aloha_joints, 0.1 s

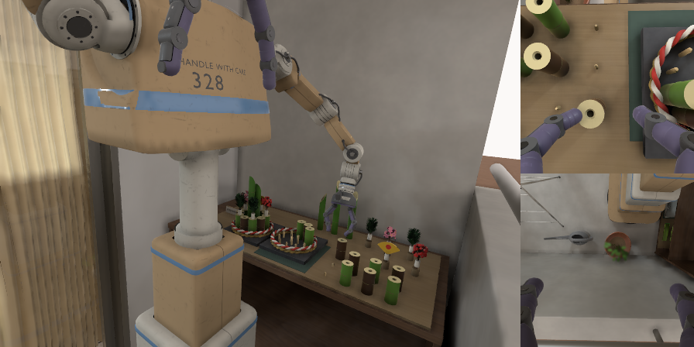R joints 141 34 -110 114 -84 42 75, 325 -248 596, 0 0 -100, 0 100 0, 126, tips 0 -74 146, 0 74 147. L joints 22 66 -69 59 -43 21 80, 207 514 119, 3 -34 -94, -100 -5 -1, 52, tips 0 35 146, 0 -34 147. Torso joints 735. Base. Camera 533 -480 560, -56 80 -23, 81 59 5
[0.377, 1.158, -1.199, 1.035, -0.756, 0.363, 1.402, 0.41, 0.000, 0.035, 0.146, 0.000, -0.034, 0.147, 2.455, 0.588, -1.911, 1.985, -1.459, 0.730, 1.312, 1.00, 0.000, -0.074, 0.146, 0.000, 0.074, 0.147, 0.735, 0.000, 0.000, 0.000]

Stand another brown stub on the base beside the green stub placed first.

[0.497, 1.053, -1.268, 0.848, -0.831, 0.385, 1.310, 0.41, 0.000, 0.035, 0.146, 0.000, -0.034, 0.147, 2.456, 0.589, -1.910, 1.988, -1.459, 0.731, 1.313, 1.00, 0.000, -0.074, 0.146, 0.000, 0.074, 0.147, 0.735, 0.000, 0.000, 0.000]
